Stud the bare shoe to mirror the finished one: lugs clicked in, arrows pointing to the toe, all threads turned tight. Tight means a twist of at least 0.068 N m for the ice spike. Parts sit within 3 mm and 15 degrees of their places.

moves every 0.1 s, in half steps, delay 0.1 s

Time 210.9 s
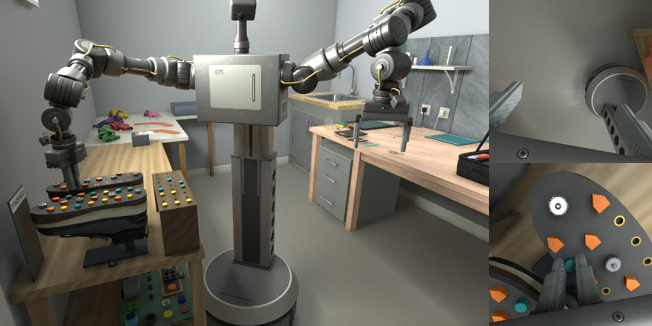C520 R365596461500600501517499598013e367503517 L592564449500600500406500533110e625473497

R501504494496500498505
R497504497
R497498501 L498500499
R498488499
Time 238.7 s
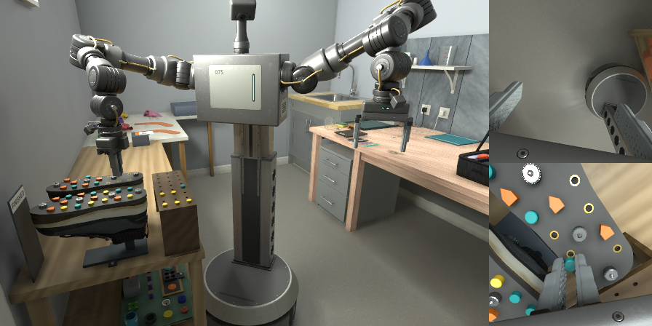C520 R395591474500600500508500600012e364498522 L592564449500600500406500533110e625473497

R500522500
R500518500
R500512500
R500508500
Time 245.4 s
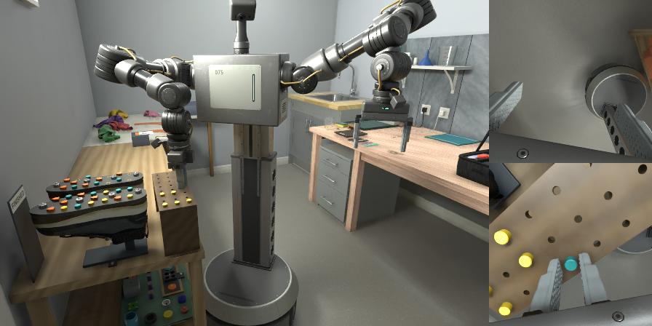C520 R446603475500600500509500600022e396507496 L592564449500600500406500533110e625473497

hold
hold
hold
R500498500
R498488499
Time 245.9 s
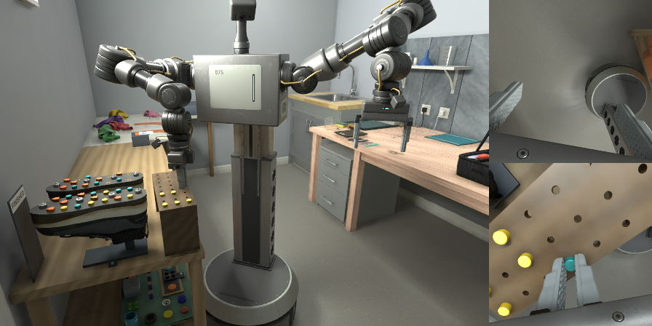C520 R446603475500600500508500600012e396507496 L592564449500600500406500533110e625473497

R493474501
R473452502
R448438504
R415444505
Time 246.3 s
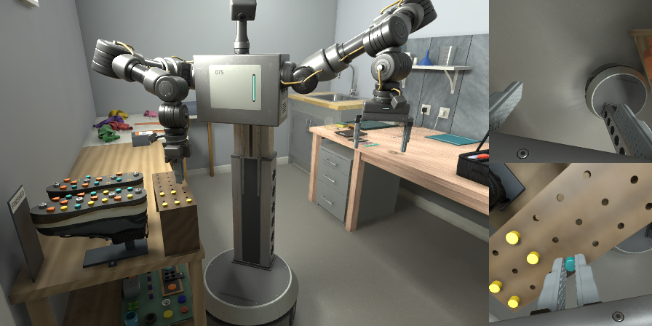C520 R443596475500600500508500600012e394503498 L592564449500600500406500533110e625473497

R391462506
R378484505e415482562
R376496506
R383502504
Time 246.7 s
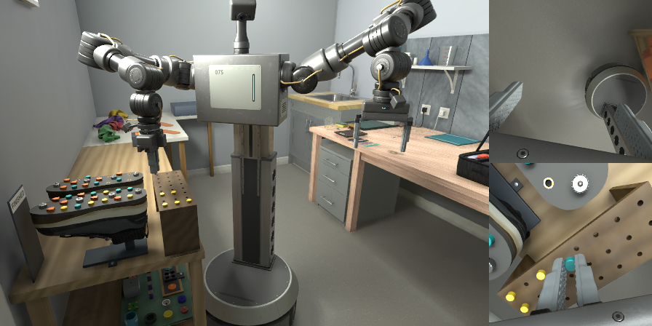C520 R421590476501600500508500600012e379496509 L592564449500600500406500533110e625473497

R398502504
R431502503
R460500502
hold
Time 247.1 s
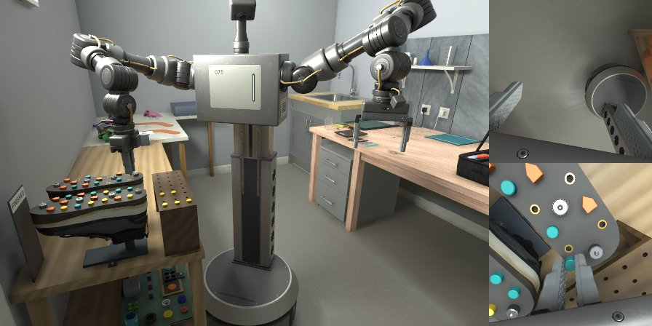C520 R403590477501600500508500600012e367497519 L592564449500600500406500533110e625473496

hold
hold
R500500500
R499502502
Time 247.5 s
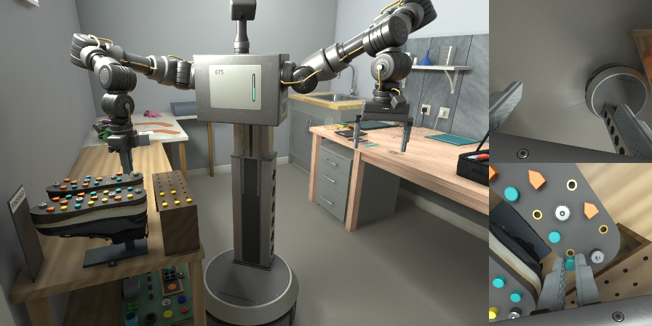C520 R402590477500600500508500600012e366497520 L592564449500600500406500533110e625473497

R498510499
R500520500
R501522498
R500520500
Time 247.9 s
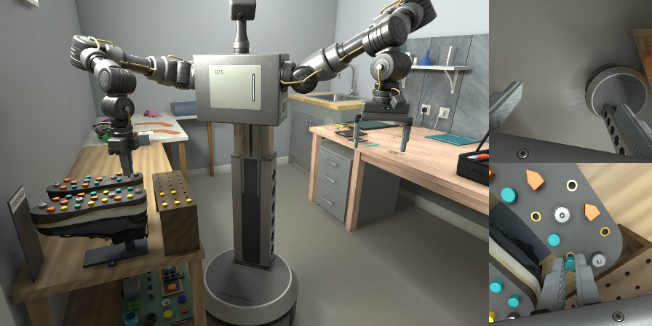C520 R402593477500600500509500600012e366498519 L592564449500600500406500533110e625473496

R500516500
R499514502
hold
R500502500
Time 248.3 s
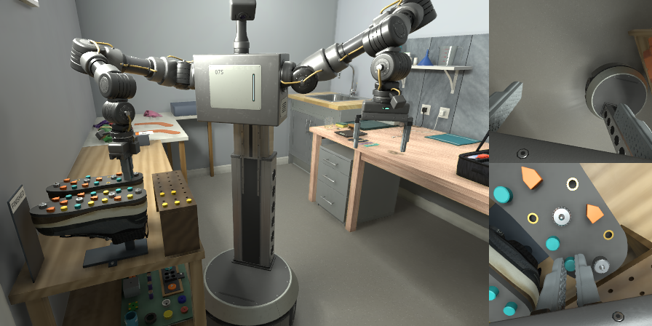C520 R402596477500600500509500600012e366501519 L592564449500600500406500533110e625473496

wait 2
R500502500500500500510
R500504500500500500505
R500502500
R500498500
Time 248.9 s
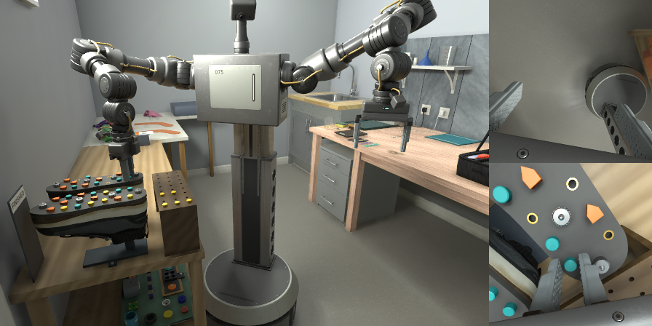C520 R402596477500600500509500600022e366501519 L592564449500600500406500533110e625473496

R500488500
R499482502
R499482502
R500488500500500500483
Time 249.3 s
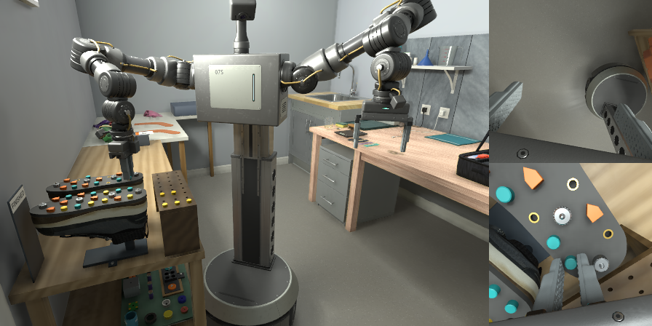C520 R402594477500600500509500600017e366500519 L592564449500600500406500533110e625473496

R500494500
hold
R500502500
R500504500
